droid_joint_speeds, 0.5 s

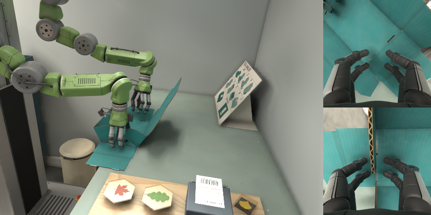R joints -18 -10 45 57 36 -113 -35, 466 -75 835, 1 -1 -100, 1 100 -1, 35, tips 19 -29 145, 18 22 144, -18 22 144, -18 -25 145. L joints 8 -12 71 27 56 -112 -22, 486 175 872, -6 -34 -94, -65 72 -22, 38, tips 18 27 146, 18 -27 146, -18 -27 146, -18 27 146. Torso joints 805. Base. Camera 727 -888 1381, -11 91 -41, 99 15 7

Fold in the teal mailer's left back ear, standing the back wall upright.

[0.00, 0.00, 0.00, 0.00, 0.00, 0.00, 0.00, 0.65, 0.000, -0.002, 0.002, 0.000, 0.002, 0.000, 0.000, 0.000, 0.000, 0.000, -0.003, 0.001, 0.26, 0.12, -0.04, -0.20, 0.23, 0.08, 0.34, 0.68, 0.000, 0.000, 0.000, 0.000, 0.000, 0.000, 0.000, 0.000, 0.000, 0.000, 0.000, 0.000, 0.000, 0.000, 0.000, 0.000]
